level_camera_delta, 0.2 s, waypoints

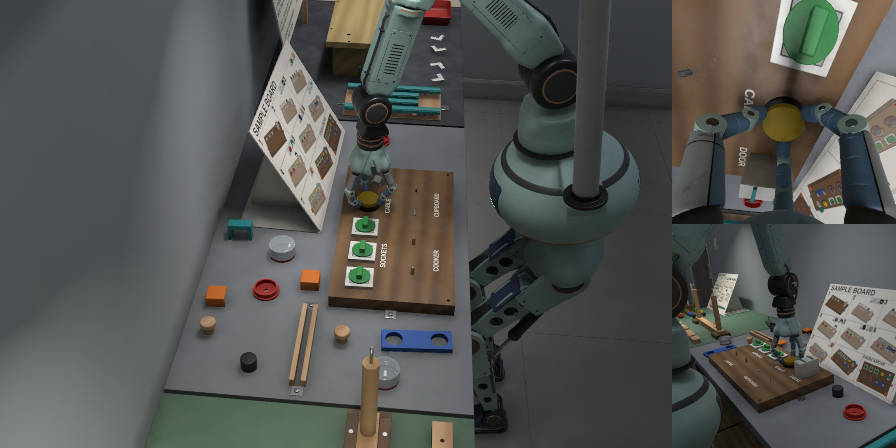R 78 1179 1499, 0 100 0, -93 0 36, 43, tips 0 -30 146, 25 15 146, -26 15 146. Base. Camera 1982, 0 64 77, 100 0 0

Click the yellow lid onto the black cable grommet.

R500504500499500499486t500520492i474485486m525486487 B500500500
